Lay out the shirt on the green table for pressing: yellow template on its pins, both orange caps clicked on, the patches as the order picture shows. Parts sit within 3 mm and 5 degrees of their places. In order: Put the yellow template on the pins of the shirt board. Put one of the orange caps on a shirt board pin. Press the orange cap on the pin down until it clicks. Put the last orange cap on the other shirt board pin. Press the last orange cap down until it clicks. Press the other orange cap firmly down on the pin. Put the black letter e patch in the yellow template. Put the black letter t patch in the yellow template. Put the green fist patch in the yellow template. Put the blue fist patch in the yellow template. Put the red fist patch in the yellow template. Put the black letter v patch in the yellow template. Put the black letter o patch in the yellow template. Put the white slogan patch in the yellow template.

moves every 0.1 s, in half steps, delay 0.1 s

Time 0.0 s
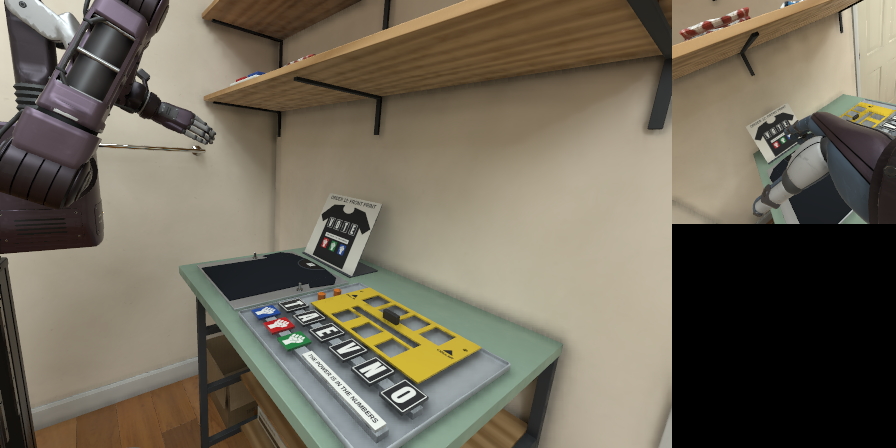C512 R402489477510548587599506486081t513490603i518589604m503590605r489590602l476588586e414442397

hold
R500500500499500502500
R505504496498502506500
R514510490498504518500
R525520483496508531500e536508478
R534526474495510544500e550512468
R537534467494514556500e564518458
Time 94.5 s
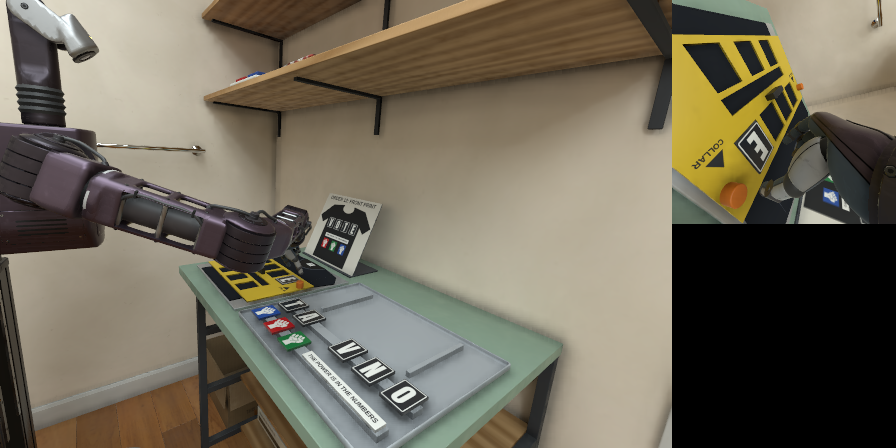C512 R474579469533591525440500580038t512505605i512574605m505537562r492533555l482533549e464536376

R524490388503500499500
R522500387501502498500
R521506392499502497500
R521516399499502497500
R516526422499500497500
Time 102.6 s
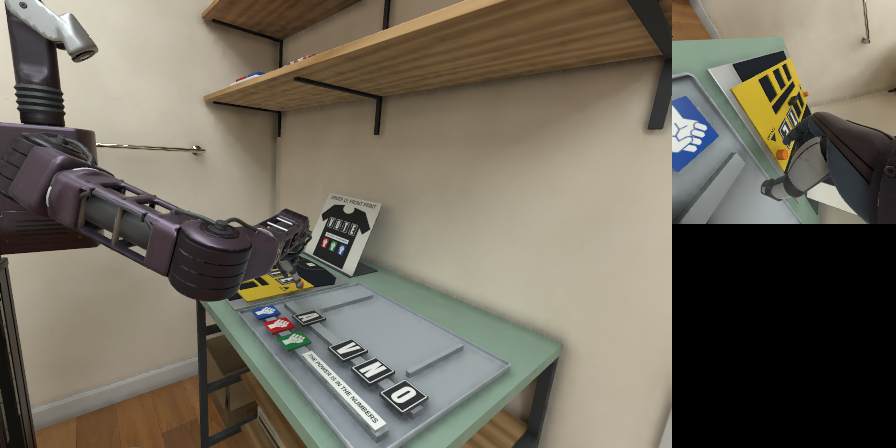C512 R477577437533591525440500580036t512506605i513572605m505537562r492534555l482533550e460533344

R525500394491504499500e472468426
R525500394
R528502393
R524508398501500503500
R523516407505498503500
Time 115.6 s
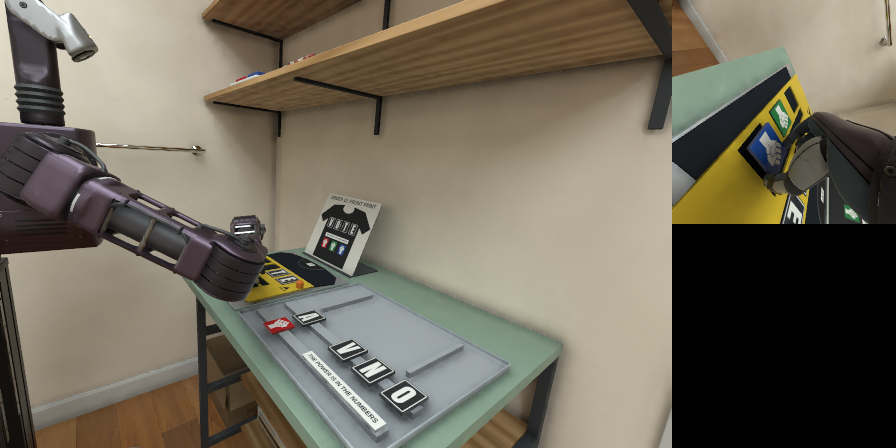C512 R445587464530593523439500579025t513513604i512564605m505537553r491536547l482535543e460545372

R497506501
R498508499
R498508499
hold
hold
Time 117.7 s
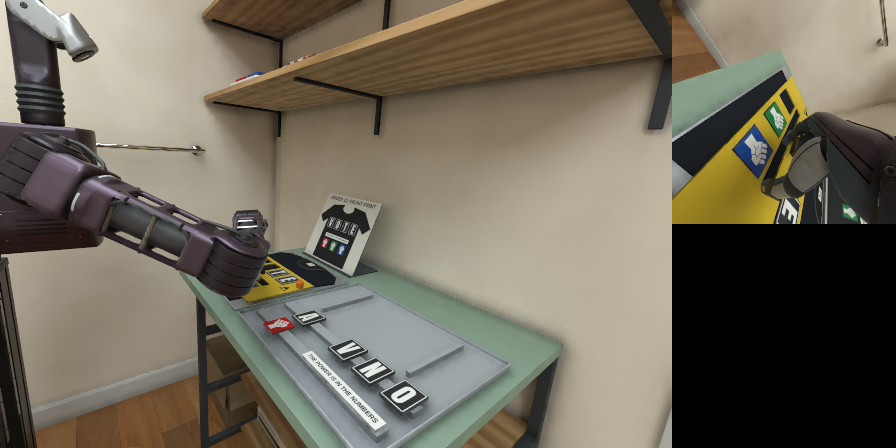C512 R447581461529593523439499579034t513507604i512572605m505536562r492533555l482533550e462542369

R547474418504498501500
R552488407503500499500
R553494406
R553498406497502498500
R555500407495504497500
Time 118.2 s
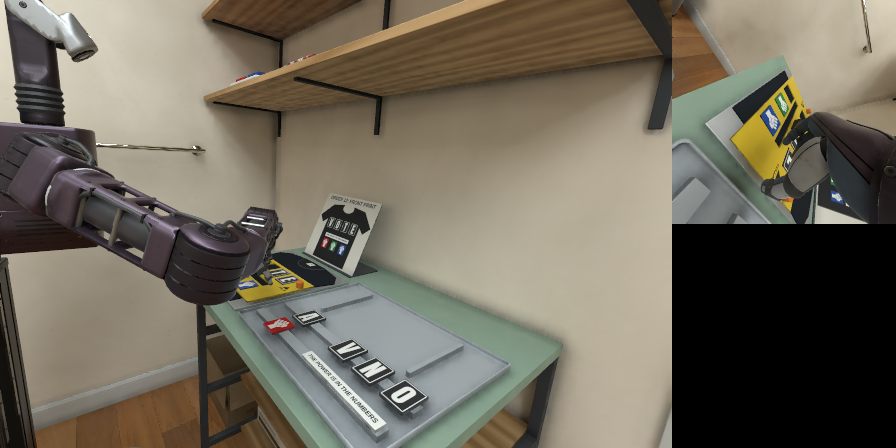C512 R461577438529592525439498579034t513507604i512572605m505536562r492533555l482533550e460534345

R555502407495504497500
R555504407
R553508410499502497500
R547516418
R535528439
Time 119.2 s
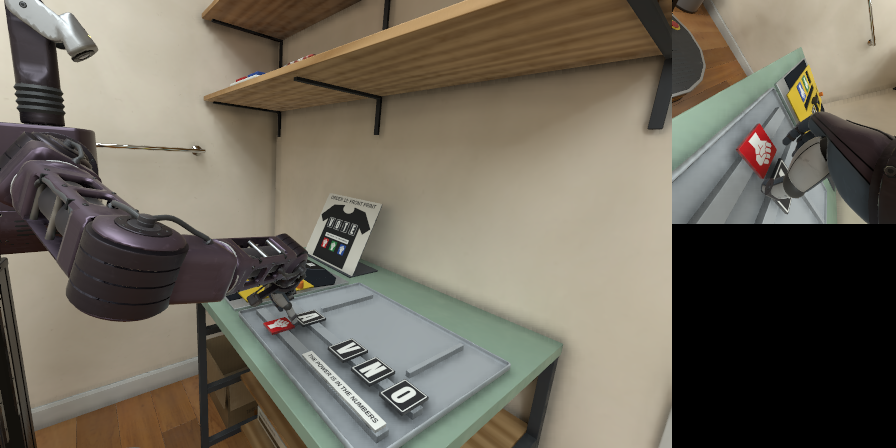C512 R478585411532592523441500581034t513507604i512572605m505536562r492533555l482533550e451529326

R497500501
R497502501
R497512501
R499522502
R499522502e502504504
R499516502e502500501
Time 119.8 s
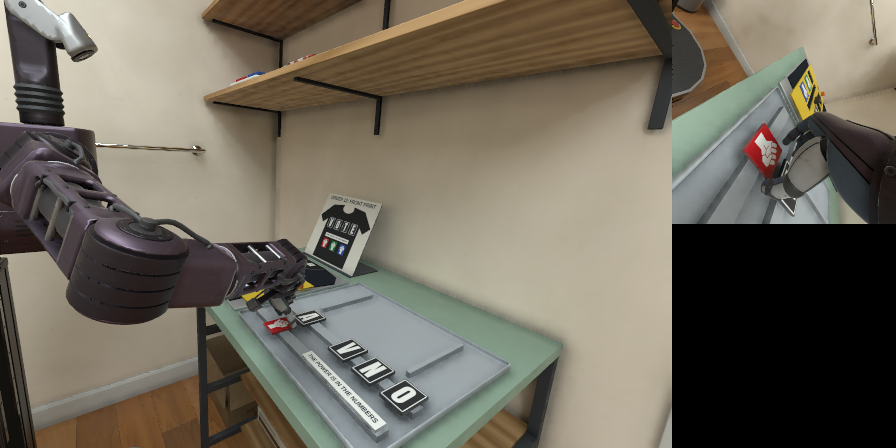C512 R478588411532592523441500581034t513507604i512572605m505536562r492533555l482533550e451530327

R499508502
hold
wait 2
Rt500506500i500495500
hold
Ri500495500
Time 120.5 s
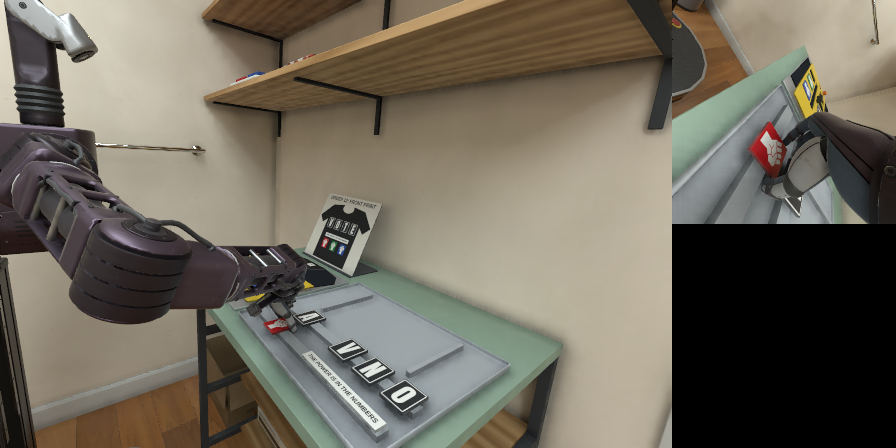C512 R478589411532592523441500581029t513511604i512568605m505536562r492533555l482533550e451530327

Rt500504500i500495500
Rt500502500i501496500
Rt500507499i501492499m500500498r500501499l501500499
Rt500512499i501489499m500500497r500500497l501500498
hold
R497490501t501513498i501488498m500500497r500500498l501500498
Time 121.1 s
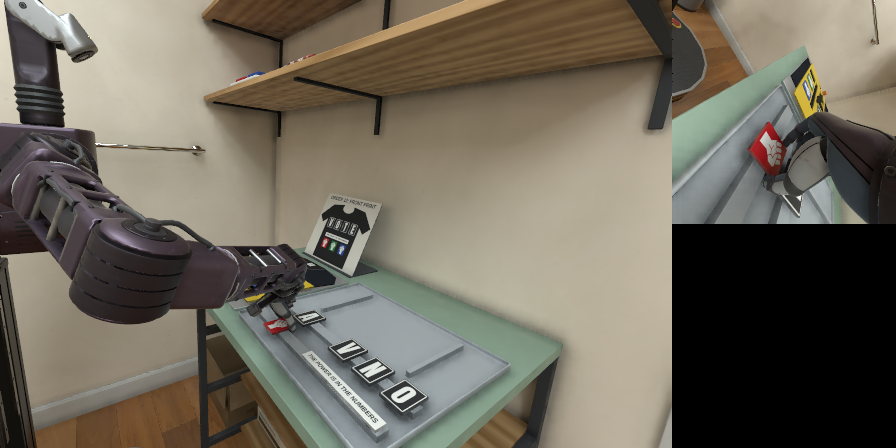C512 R478589411532592523441500581026t513513604i513566605m506536560r492534553l482533549e451530327

R497472501t501513498i501487498m500500497r500500498l501500498
R490454515r500500498
R476444539m500500497r500500498l500500498
R459450566
R445470583500498500500m500500497r500500498l500500498
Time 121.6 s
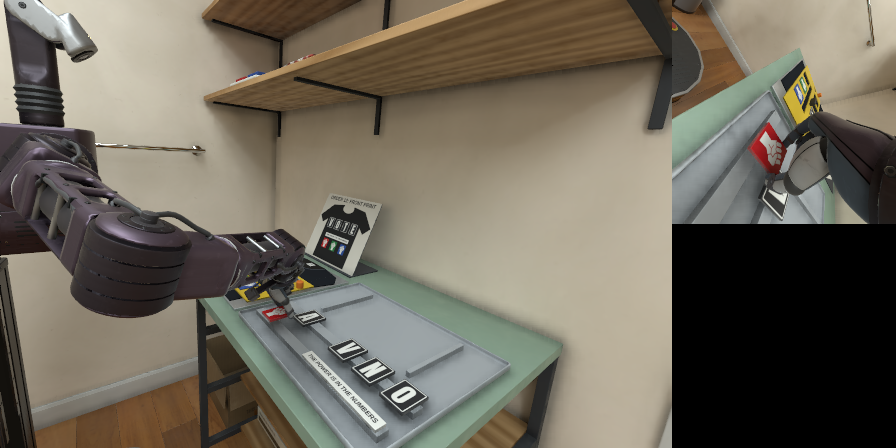C512 R475580416532592523441500581024t513514604i512565605m506536556r492533550l483533546e453528329

R437486595
R438494598
R436498599m500501499r500501499l500501499e532524581
R435500598
R434500600
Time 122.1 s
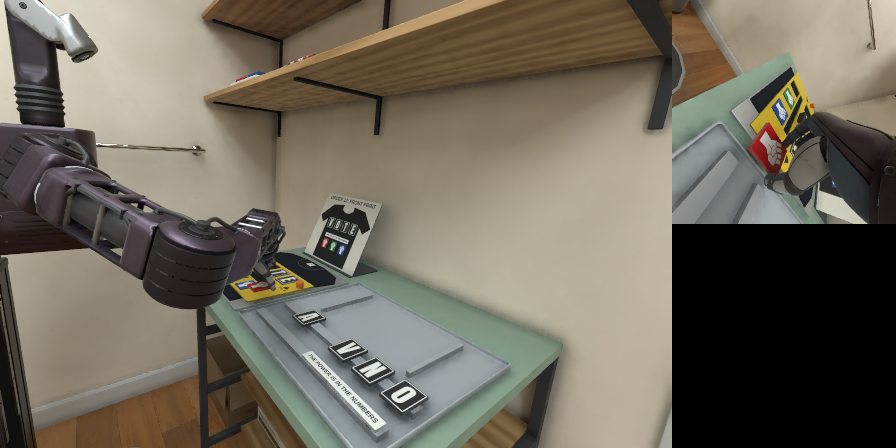C512 R459577439532592523440500580024t513514604i512565605m506537553r492534548l482533544e461535349

R434500600
R435500598m500501500r499501499l500501499
R436498597
R435498598
R435498598
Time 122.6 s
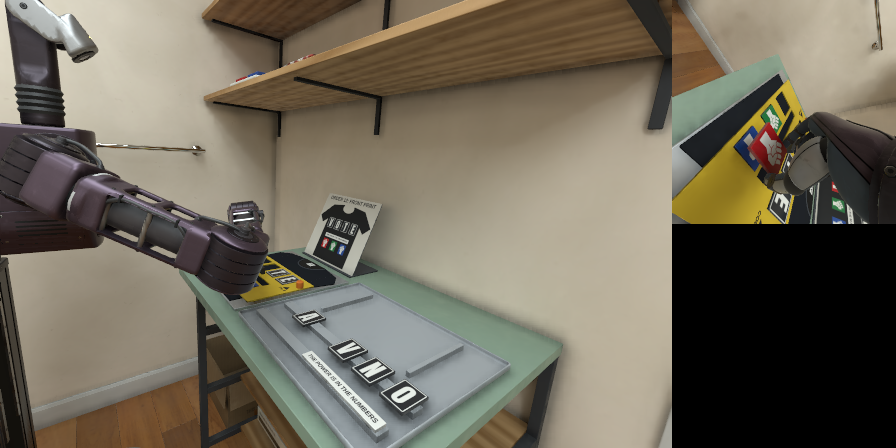C512 R442578464532592523440500580025t513514604i512565605m506538553r491535547l482535543e462542377

R436500597501498498500
R434502596
R438512591
R445526583
R459538562
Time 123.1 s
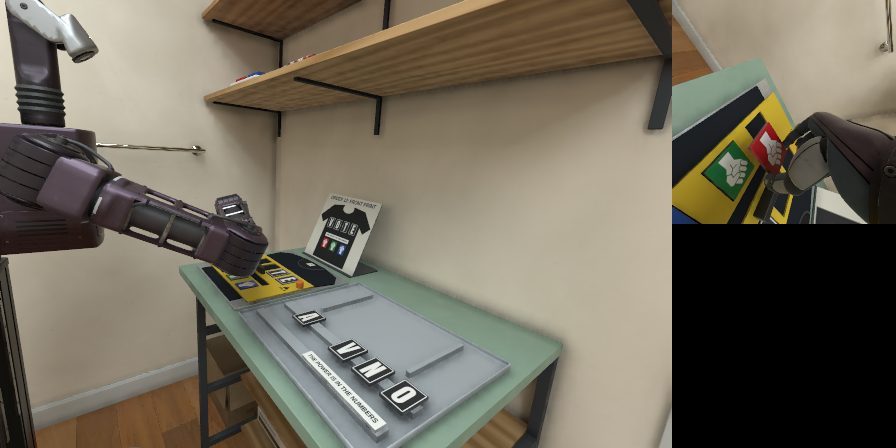C512 R425580490532592523439501580025t513514604i512565605m506538553r491535547l482535543e453546402

R478542529
R493534507
R498518499
hold
hold
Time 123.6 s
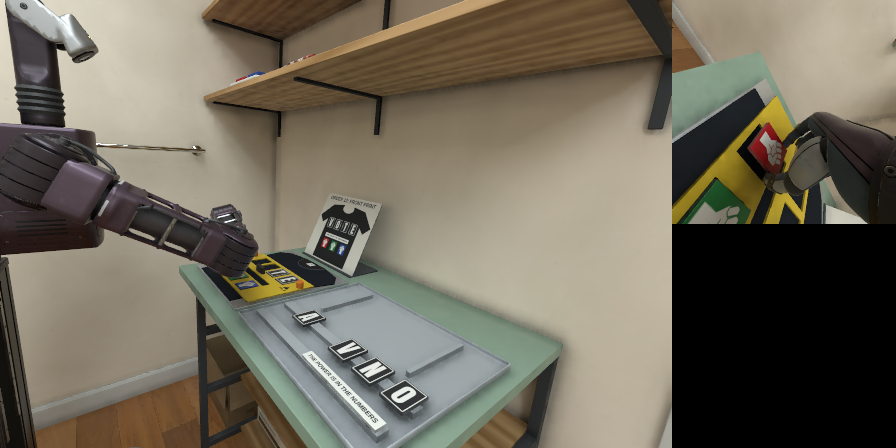C512 R422587494532592524439500580025t513514604i512565605m506538553r491535547l482535543e449550405

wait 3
R501500498
hold
hold
R497500501
hold
hold
R497500501498502503500
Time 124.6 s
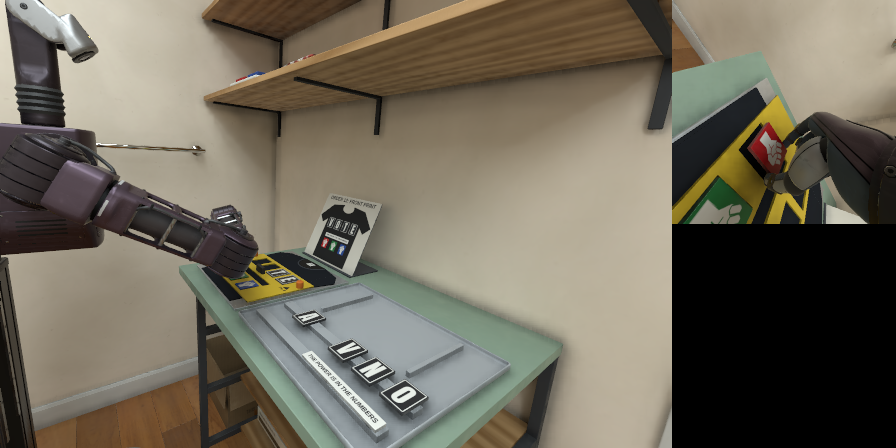C512 R423587494532592524439500579025t513514604i512565605m506538553r491535547l482535543e449550405

R499502502498502506500
R499504502
R499506502499500502500
R497506501
R497506501
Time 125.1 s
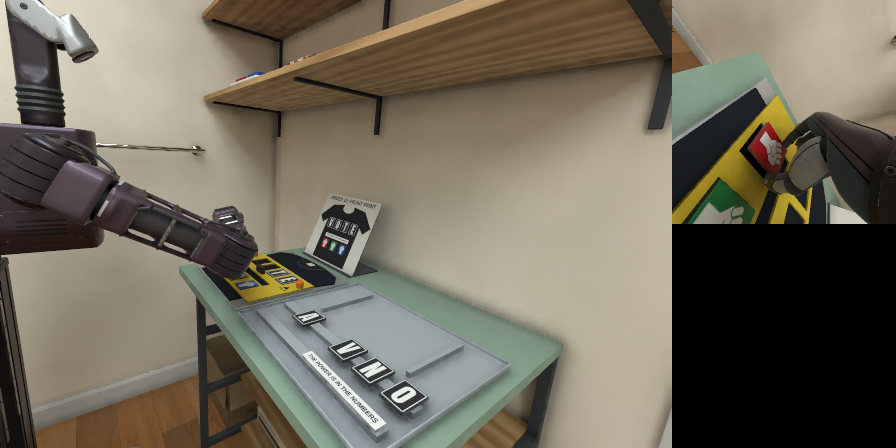C512 R423588494530593522440500580025t513514604i512565605m506538553r491535547l482535543e449550405

R498504499
hold
hold
hold
Rt501506499i501494499
Rt500499500i500499500
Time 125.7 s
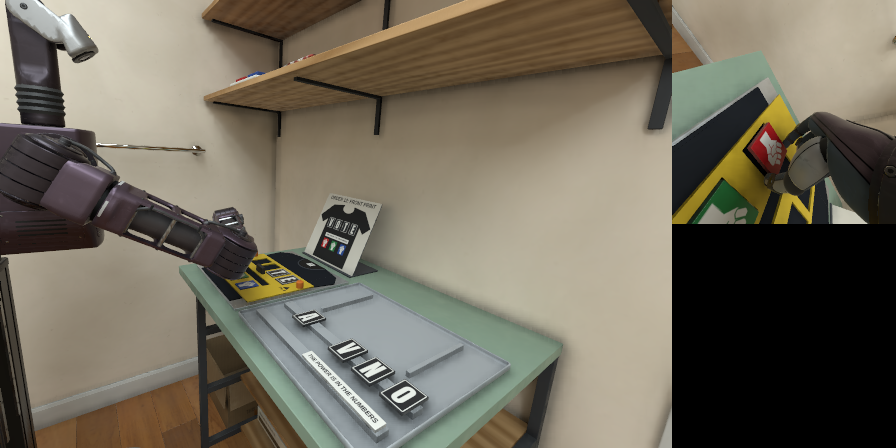C512 R422589494529593522440500580025t513514604i512565605m506538553r491535547l482535543e449551405

Rt500498500i500502500
Rt500496500i500504500
Rt500493500i500508500m500499502r500500501l500500501
Rt500493500i500508500m500499505l500499503
Rt500495500i500505500r500499505
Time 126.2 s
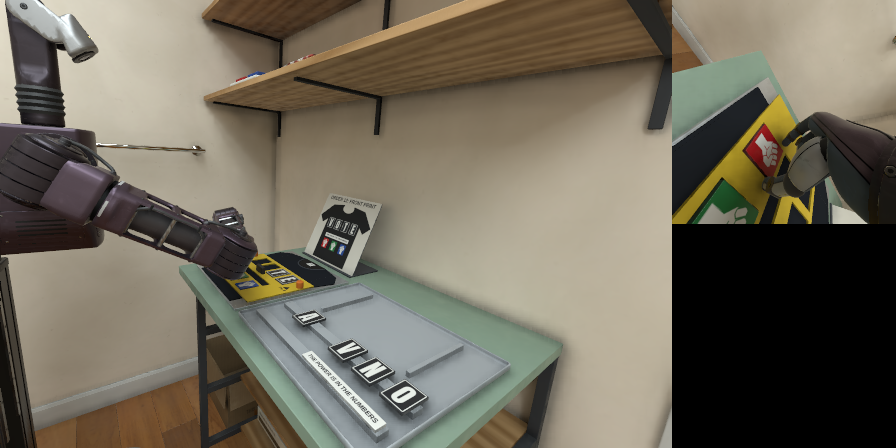C512 R423589494530593522440500580036t513507604i512573605m506537555r491535548l482535544e449551405

Rt500498500i500501500m500500505r500499504l501499504
R497498501m500500505l500500503
R497496501r500500502
R497486501r500500502l500500501
R498470499m500500501l501500501
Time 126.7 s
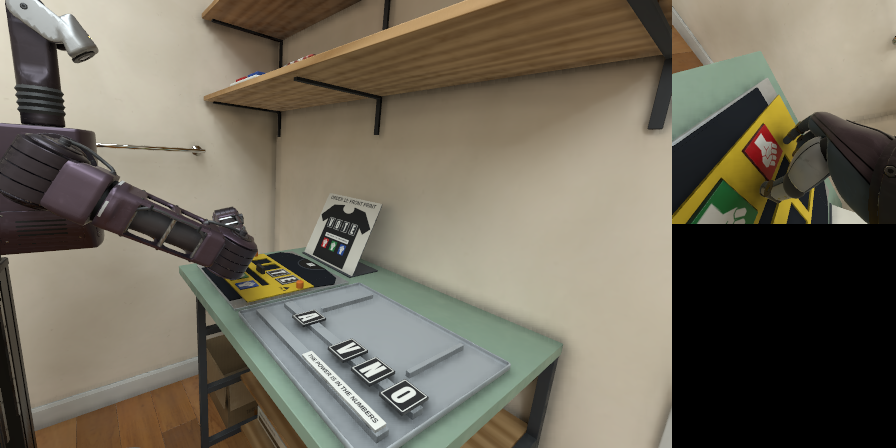C512 R422588494530593522440500580038t513504604i512574605m505537562r491534553l481534548e449550405

R512456486502500501500r500500502
R532450463505498503500
R553458439508496503500r500500502l500499501e545476424
R566474422509496504500e545480400
R574490414508496506500
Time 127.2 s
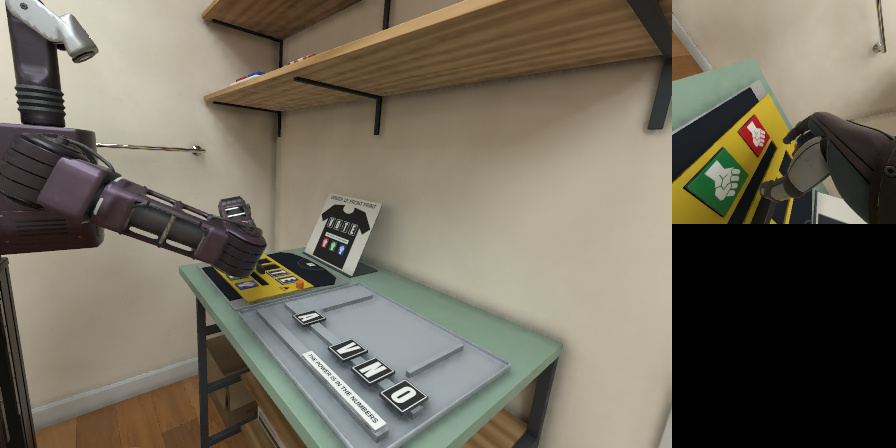C512 R432578484527592528439494579038t513504604i512574605m505537562r491534555l482533550e458545392

R576498411507496504500
R575500413506498502500
R574500414
R574500414501500498500
R572500416498502496500
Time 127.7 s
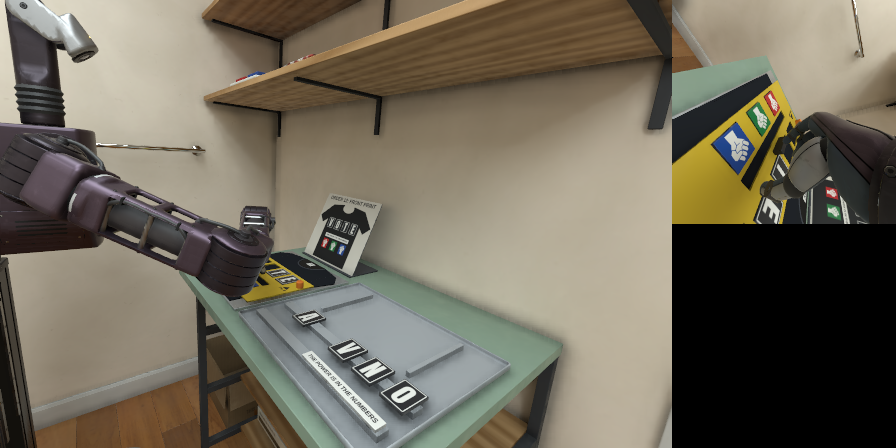C512 R452577461525591533437490577038t513504604i512574605m505537562r491534556l482533550e462541365

R572500416494504494500
R575500416493504493500
R575500416491504492500
R574500414491506492500
R572500416490506493500
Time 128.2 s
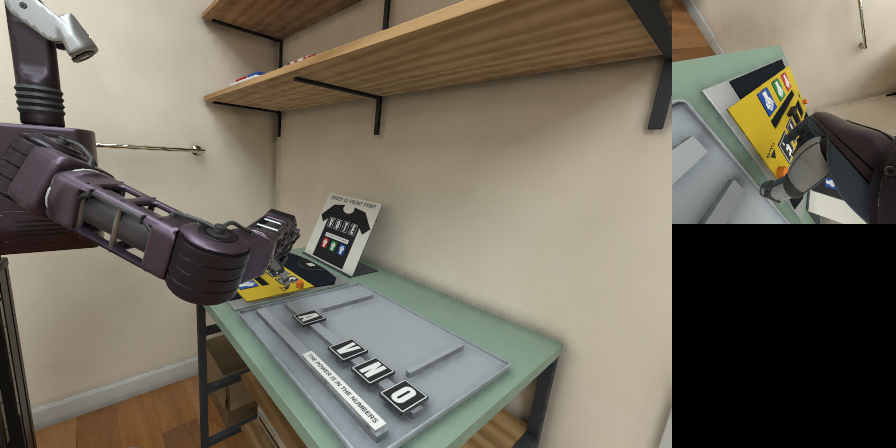C512 R472578439532591527440498580038t513504604i512574605m505537562r491534556l482533550e460535346

R572500416490506493500
R575500416492504494500
R575498416494504494500e486476460
R574498414
R574498414498502496500
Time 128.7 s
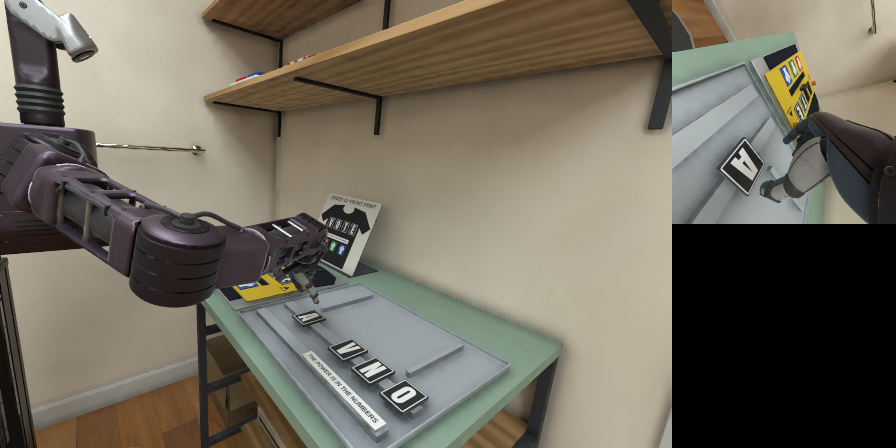C512 R492577417537591521443504582038t513504604i512574605m505537562r491534556l482533550e457529335

R574502414501500498500
R575502416503498499500
R571508418506498499500
R567514424507498500500
R550526439504498501500
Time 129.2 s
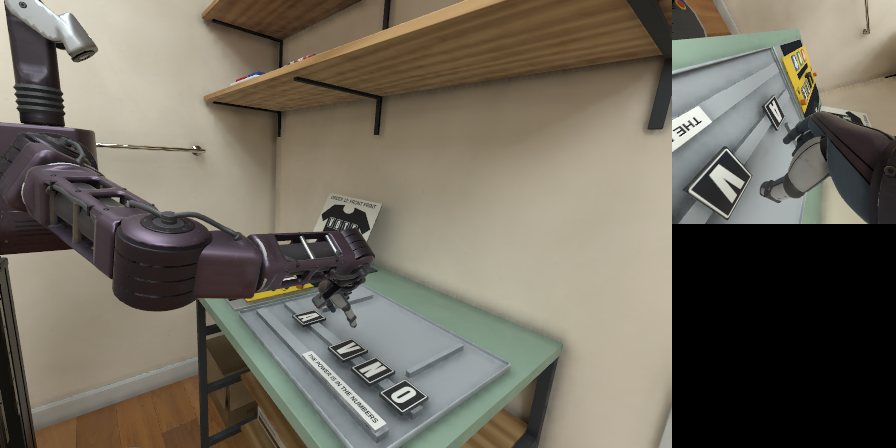C512 R511579396536590525442501582038t513504604i512574605m505537562r491534556l482533550e455530334

R525536469503498499500
R508532491
R500518500
hold
hold
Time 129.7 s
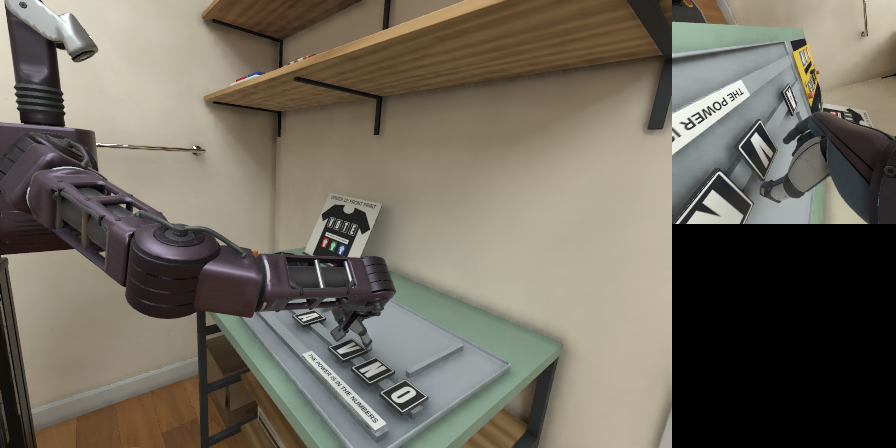C512 R515585392536589526441500581038t513504604i512574605m505537562r491534556l482533550e456533336

hold
hold
hold
R499496502
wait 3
R498512503
R498524503502498501500
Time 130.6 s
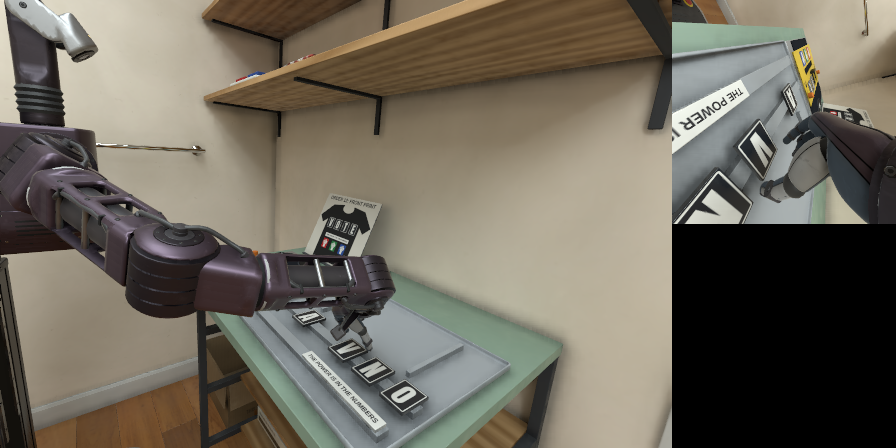C512 R515586392536589526441500581038t513504604i512574605m505537562r491534556l482533550e456533337

R498524503
R497516501
R497506501
hold
hold
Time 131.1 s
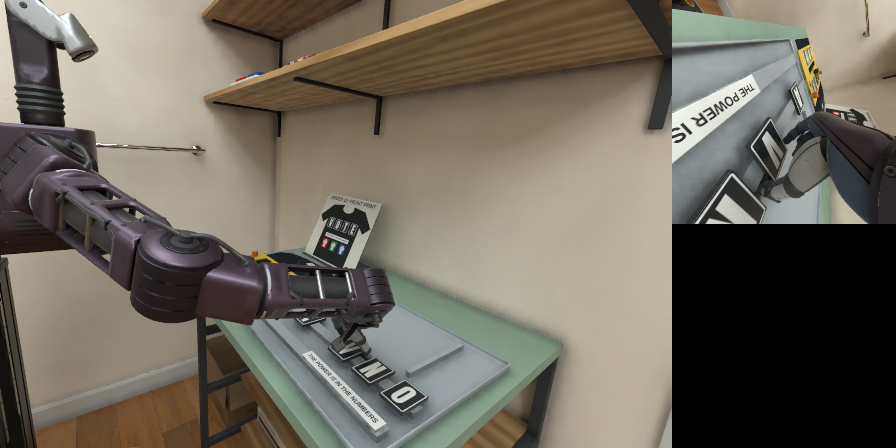C512 R515590393536589527441499580038t513504604i512574605m505537562r491534556l482533550e456535338

Rt500511500i500490500
Rt500505500i501495500r500500499
Ri500497500r501500500
Rt500501500i500498500
Rt500506500i500493500m500500499r500500499l501500499
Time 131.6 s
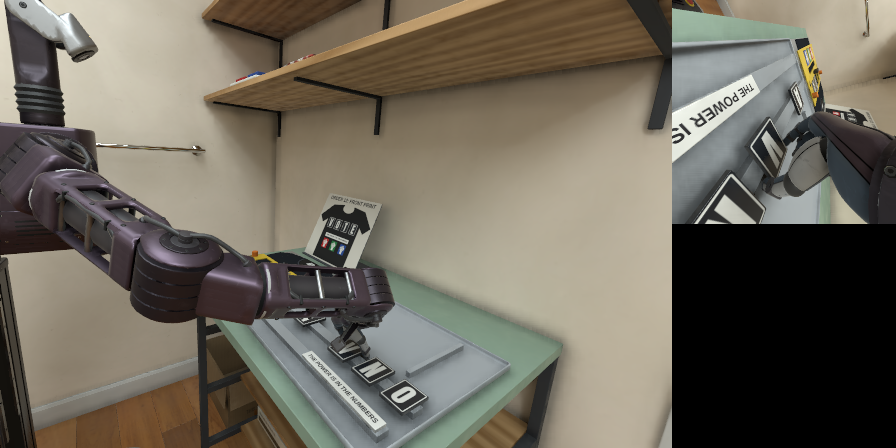C512 R515589393536589527441499580032t513509604i512570605m505537562r492534556l482533550e456535338

Rt501511499i501488499m500500497r499500497l501500498
R497490501t501512499i501488499e502490497
R497472501t501514498i501487498m500500497l501500498
R491456513i501487498m500500497r500500498l501500498
R477446538r500500498
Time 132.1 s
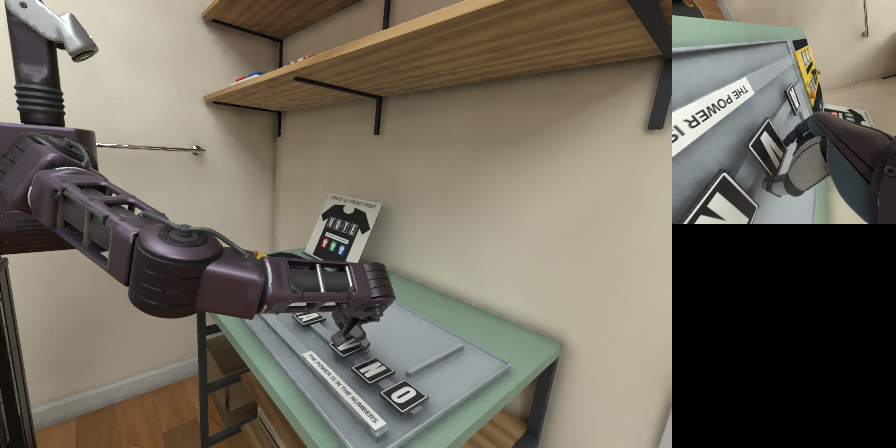C512 R514585393536589527441499581028t513511604i512567605m506537558r491534553l483533547e456533337

R464450562m500500497r500500498l500500498
R452466583
R446484596m500500498r500500498l500500498
R444494599m500500498r500500498e512502522
R444498599e514502529
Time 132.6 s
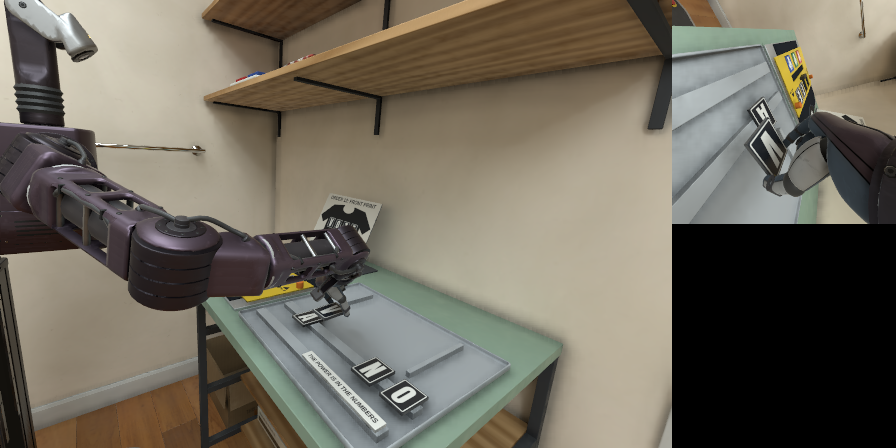C512 R501577416536590527441500581027t513512604i512566605m506537554r492533549l482533544e458531338

R441498600e516506537
R441500600t500512499m500501499r500501499l500501499e518510545
R444500599
R444498599
R441498600500498500500
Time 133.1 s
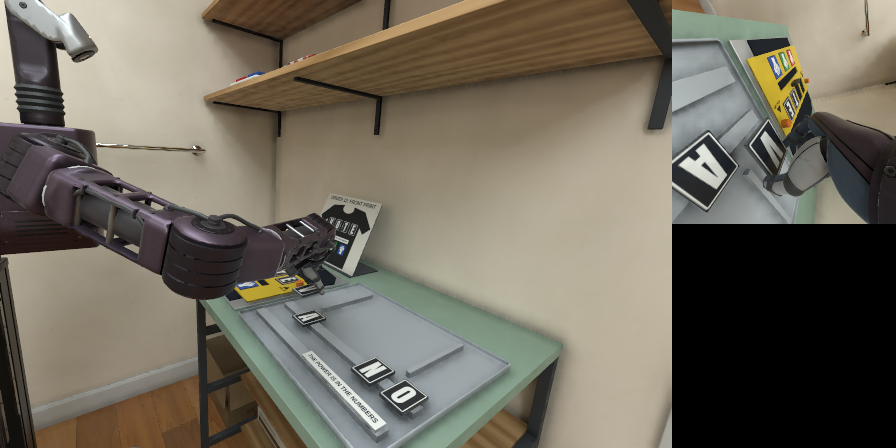C512 R488578439536590527441500580028t513512604i512566605m506538553r492534548l482534543e462533350

R443498601r500501499l500501499
R443500601
R444498599e510504579
R443498597e506502581
R443498597e501504585
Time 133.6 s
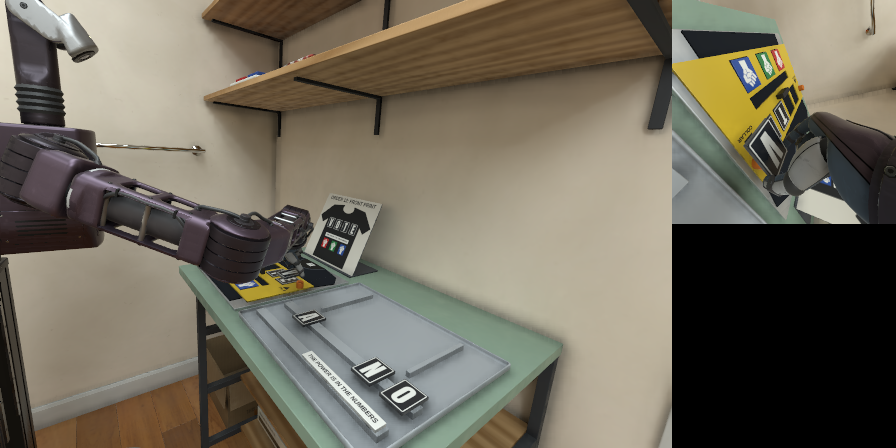C512 R472578466535590527440500580028t513512605i512566605m506538553r492535547l482535543e464535370

R441498600r500501499
R441500600
R441498600
R445498598
R444498599
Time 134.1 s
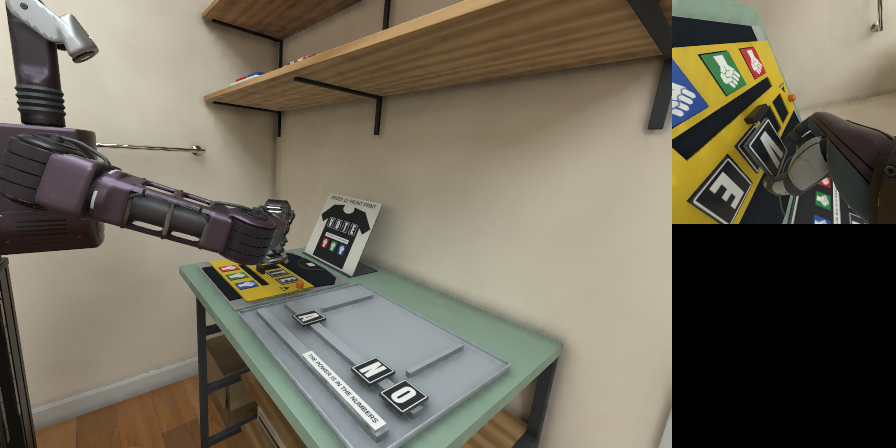C512 R458578492535590527440500580028t513512605i512566605m506538553r492536547l482535542e460537394

R442500598
R442502598
R445512593
R450526582501498498500e446492582
R464538558e456492559
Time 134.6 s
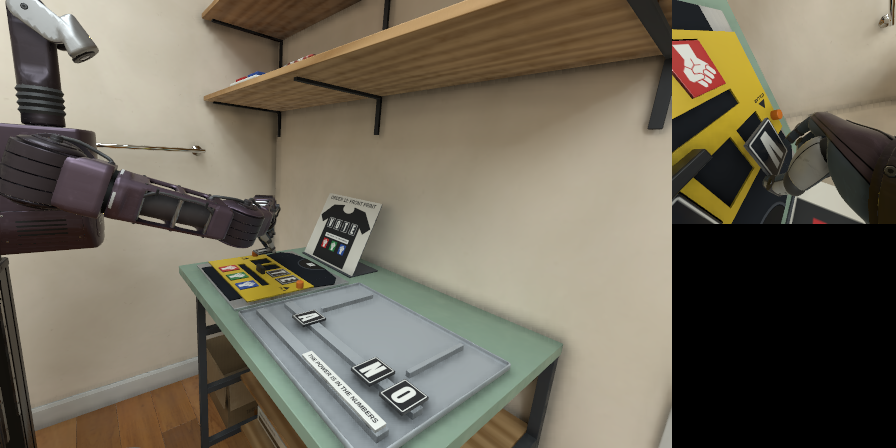C512 R444581515535590527439500580028t513512605i512566605m506538553r492536547l482535542e448536418

R483542529e472504532
R496534507
hold
hold
R498500499
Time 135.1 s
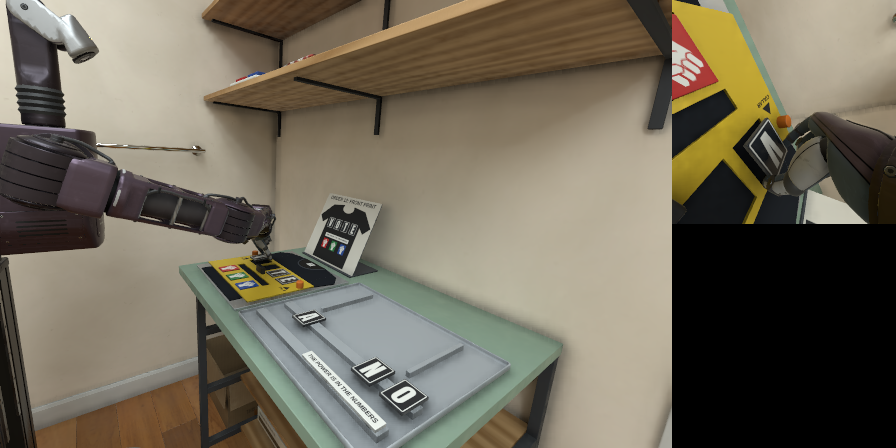C512 R443587517535589527439500579028t513512605i512566605m506538553r492536547l482535542e444537422

hold
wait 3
R499500497
hold
hold
hold
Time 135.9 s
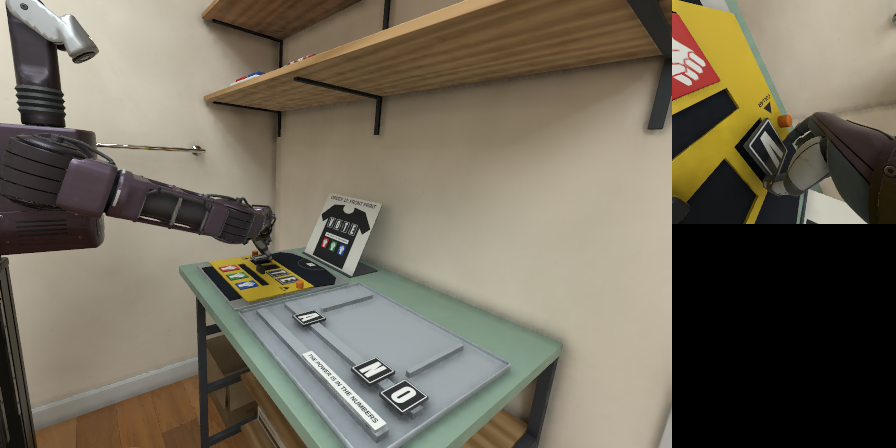C512 R443587517535589527439500580028t513512605i512566605m506538553r492536547l482535542e444538422

R498500499497502505500
R498502499494504508500
R497502501
R497504501
R497504501
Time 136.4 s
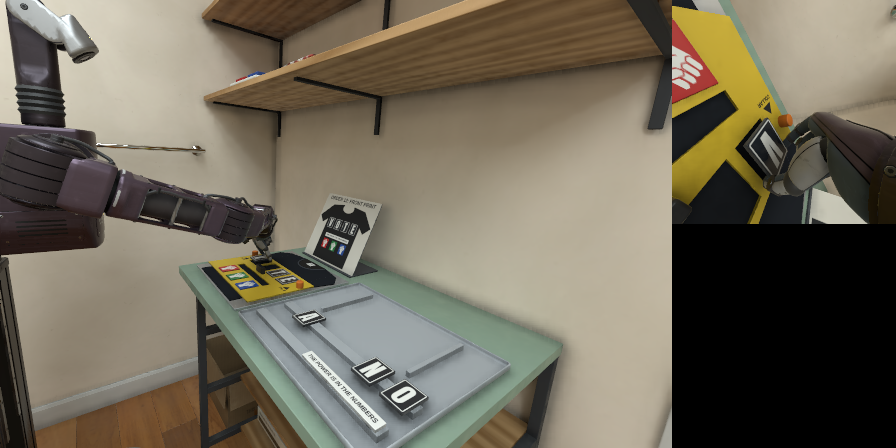C512 R443588517532591525441499581028t513512605i512566605m506538553r492536547l482535542e443538423

R498506499
hold
hold
hold
Rt501506499i501494499
Rt501500500i500499500
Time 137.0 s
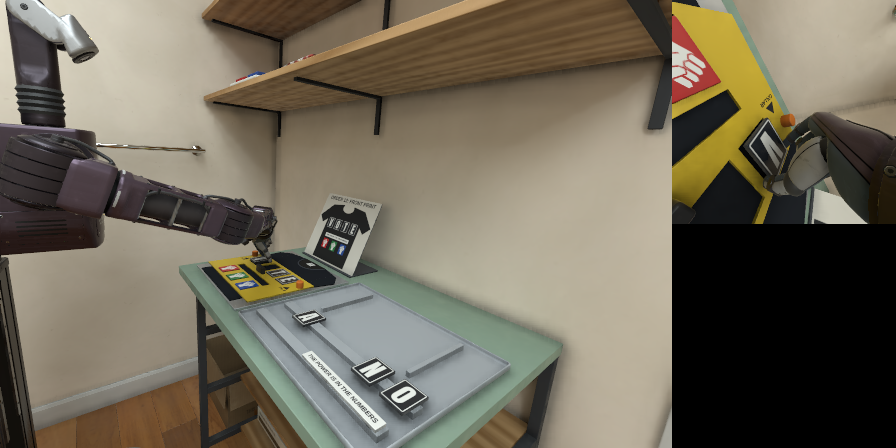C512 R443589517533591525441499581028t513512605i512566605m506538553r492536547l482535542e443538423

Rt500498500i500502500
Rt500496500i500504500
Rt499492500i500509500m500499502r500500501l500500501
Rt499492500i500509500m500499505r500498505l500499502
Rt500495500i500505500m500498506r500499504l501498505
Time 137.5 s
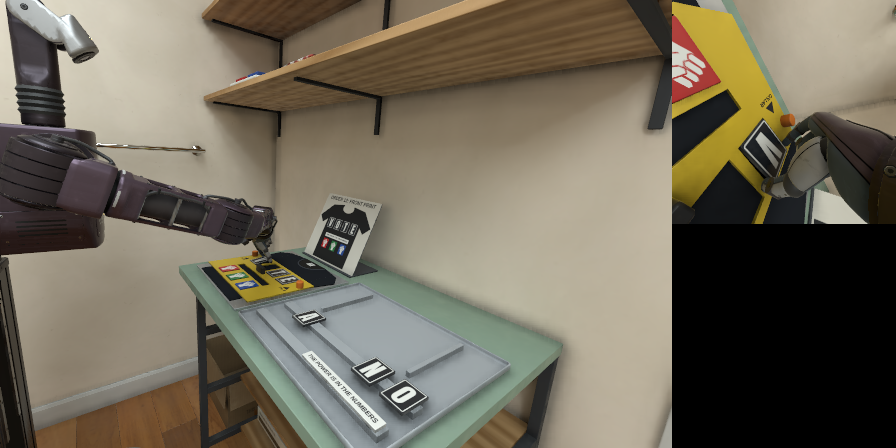C512 R443589517533591525441499581038t513505605i512573605m506537554r492536547l482535543e443538423

Rt500499500m500499506r500498504l500499503
R497496501m500500505r500499504l500499502
Rt500501500i500499500r500499504l500500501
R498486499r500501503
R498470499r500500501l501500501
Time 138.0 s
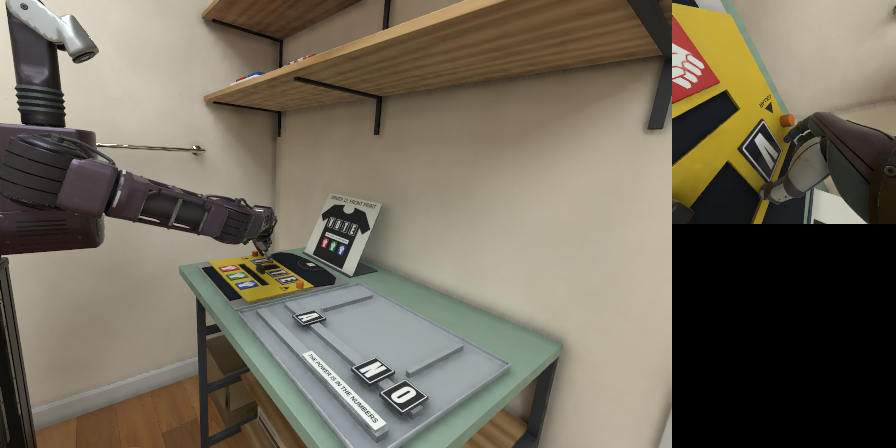C512 R443588517532591525441499581041t512503605i512576605m506536562r492533554l482533547e443538423

R507456486501504503500r500500501l500500501
R519450460501512506500l500500501
R536458431502518508500l500500501
R547474411505520511500l500500502
R552488403509522511500e556504393
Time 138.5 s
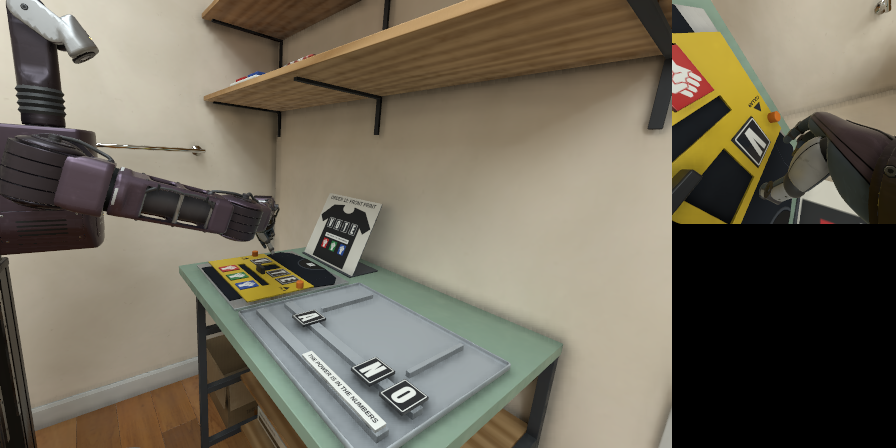C512 R449578507531592523448496585041t512503605i512576605m506537562r492533555l482533548e454535409

R554496401509522511500
R552500400509522511500
R552502400511522509500
R552500403512522508500
R551500404511522505500
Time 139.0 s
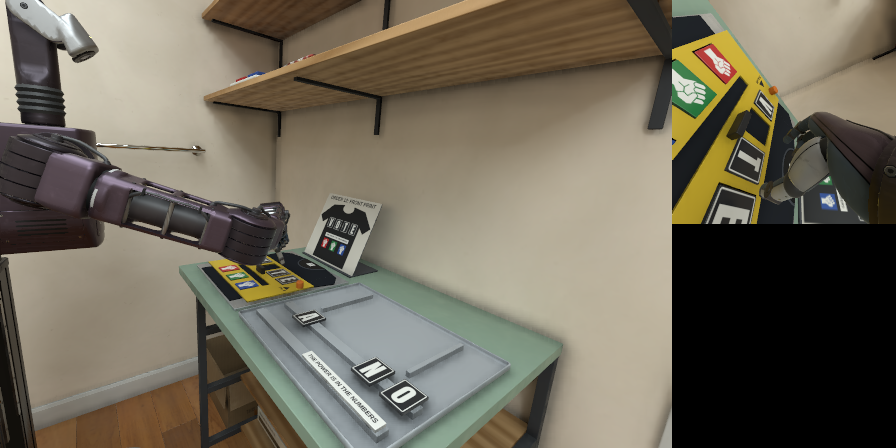C512 R463577482527593526467484593041t512503605i512576605m506537562r492533555l482533550e463538380

R554500401511524505500
R551500402509524504500
R551500402508524503500
R551500404507526500500
R551500404506526499500
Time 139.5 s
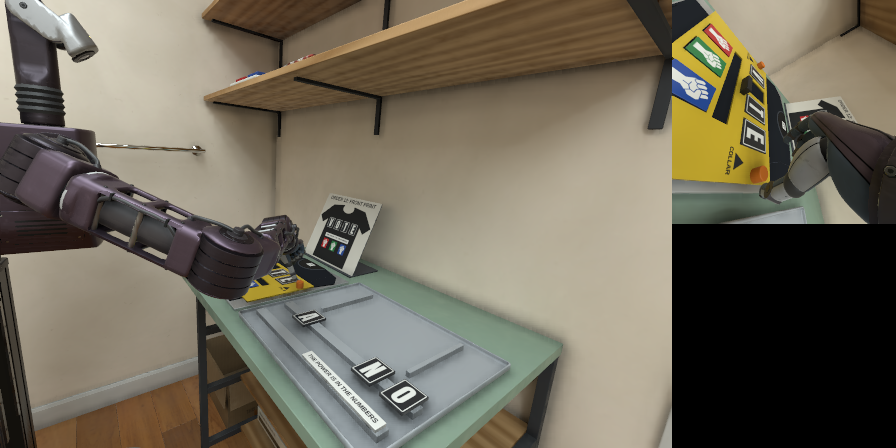C512 R477577457530591529488474596041t512503605i512576605m506537562r492533555l482533550e461539354

R552500403503526499500
R551500404500526500500
R551498404500528500500
R551500404497530501500
R551500404496530502500e479466445
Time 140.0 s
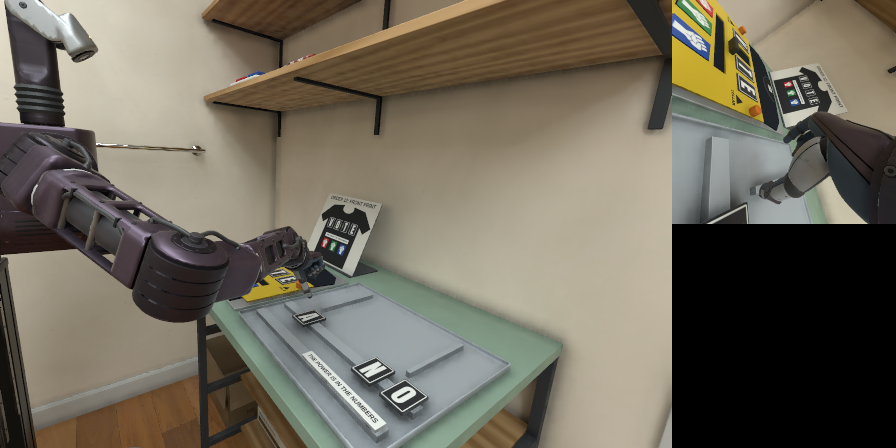C512 R492577432536591523511472595041t512503605i512576605m506537562r492533555l482533550e455535335

R553498406495530504500e480464451
R554498404494530508500
R553498406493530510500
R555498407494530513500
R556498405496530514500
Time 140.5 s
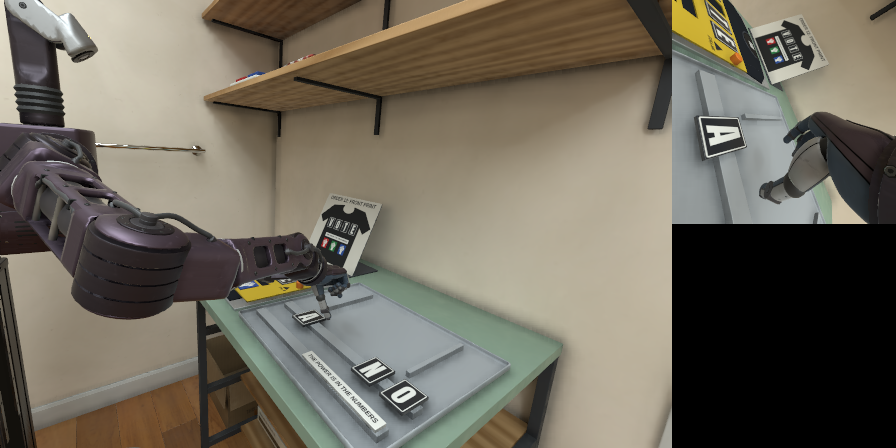C512 R506577407534594509537478590041t512503605i512576605m506537562r492533555l482533550e450527325

R554498404496530517500
R554498404497532519500
R557498403497532522500
R557500403499530523500
R556500405502530523500
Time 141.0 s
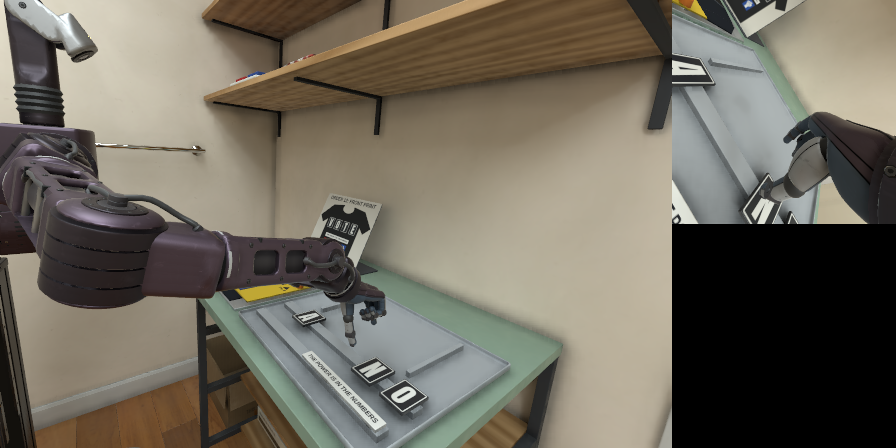C512 R521578382518598499563489577041t512503605i512576605m506537562r492533555l482533550e449523322

R554506408503528521500
R548516417503526521500
R536526435502520516500
R519534464502514508500
R506530487
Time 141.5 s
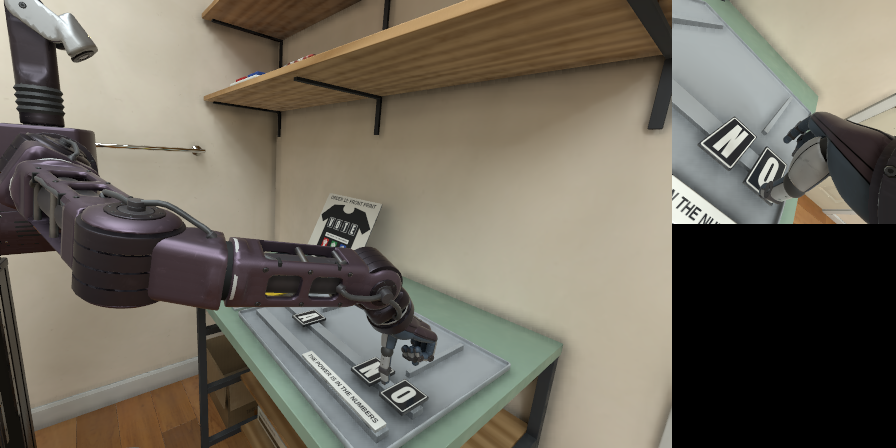C512 R533583361500600500580500561041t512503605i512576605m506537562r492533555l482533550e452527327

hold
R499502502
hold
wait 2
R496498502
R497498505
